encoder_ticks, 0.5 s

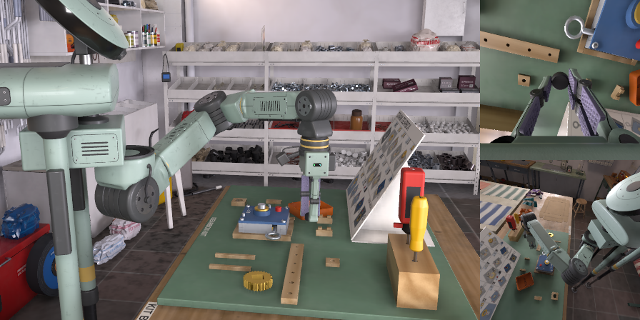R joints -49 114 74 109 62 97 123, 641 -84 105, -1 1 -100, 13 99 0, 28. Torso joints 603. Base. Camera 269 -1188 502, 18 96 -23, 98 -18 -1
1488,3342,2889,3291,2752,3148,3443,28,603,0,0,2048

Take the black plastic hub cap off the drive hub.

1532,3297,2970,3314,2826,3081,3413,20,603,0,0,2048
